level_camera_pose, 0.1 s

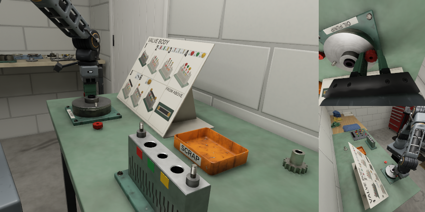R -246 233 795, 1 100 0, -40 0 92, 28. Camera 297, 1 33 95, 100 -4 0
R439558449501600500460500592028

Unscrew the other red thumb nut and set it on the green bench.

R438558450501600500425500566021
